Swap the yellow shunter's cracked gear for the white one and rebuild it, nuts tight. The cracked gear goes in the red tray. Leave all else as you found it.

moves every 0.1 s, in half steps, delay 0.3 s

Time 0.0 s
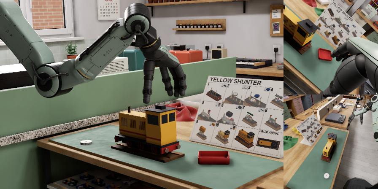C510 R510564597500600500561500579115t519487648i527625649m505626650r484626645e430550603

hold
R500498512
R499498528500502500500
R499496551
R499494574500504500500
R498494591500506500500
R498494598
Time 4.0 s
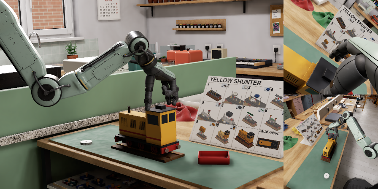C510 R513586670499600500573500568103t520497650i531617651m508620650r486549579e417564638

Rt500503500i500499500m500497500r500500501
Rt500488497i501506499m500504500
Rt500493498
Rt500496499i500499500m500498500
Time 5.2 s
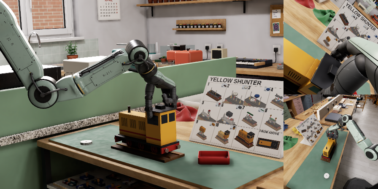C510 R513592670500600500573500568082t520504649i531605650m508605650r486549580e414565638

Rt501519500i499492500m500490499
R500496500r500500496
R500484500t501519500i500490500m500488499r500500497
R501468498r500500497
R504456486r500501497
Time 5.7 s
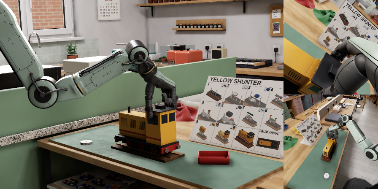C510 R513592670500600500573500568080t520507649i531605650m508605650r487549576e414565638

R507452469i499490500r500501497
R516462444
R522480419r500501497
R526500408
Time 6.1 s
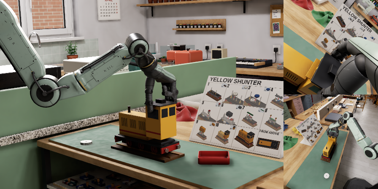C510 R514585668500600500573500568079t520507649i531605650m509605650r486549572e416564638

R526518408
R525534414r500501498
R521550424
R515566441
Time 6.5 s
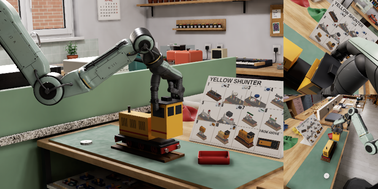C510 R519582650500600501573500568079t520506649i531605650m509605650r486550569e421561632

R510574457
R505566477
R501554494
R500538500
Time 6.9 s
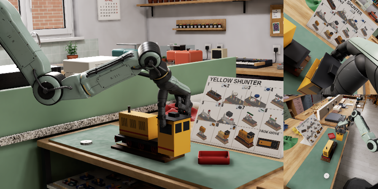C510 R523595635500600501573500568079t520506649i531605650m509605650r486551567e423560625

R497522501
R499508502
R500502500
hold
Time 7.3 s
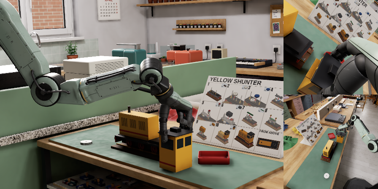C510 R524605633500600501573500568079t520506649i531605650m509605650r486551567e421561624

hold
R500502500t500514500i500493500m499492499
R500504500t500505500i500498500m500497500
R500502500t500499500i500501500m500501500
hold
R500500500i500501500m500501500
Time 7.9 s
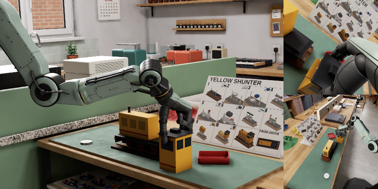C510 R523606633500600501573499568079t520506649i531605650m508605650r486551567e421561624

R500498500t500499500i500501500m500501500
R500496500t500498500i500503500m500503500
R500492500t500494500i500507500m500508500r500499503
R500482500t499490500i500510500m500510500r500498507
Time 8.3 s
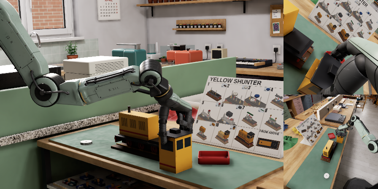C510 R523606633500600500573499568083t520504649i531606650m509606650r486551567e421561624

R500470500i500508500m500509500r500498509
R501450503t500496500r500498508
R499436506r500499505
R488436523r500500503
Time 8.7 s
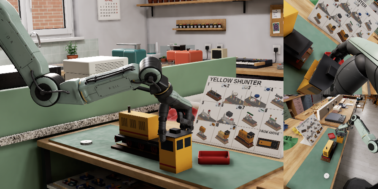C510 R523603633500600500573500568100t519496649i531615650m509615650r487550572e421561624

R473446544
R461460567r500500501
R454474582
R452486590
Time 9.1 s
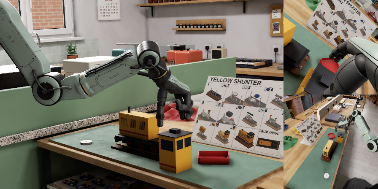C510 R522590637501600500573499568105t520494649i531617650m509618650r487548579e422560625

R450494589
R450500589
R450502589
R449506591
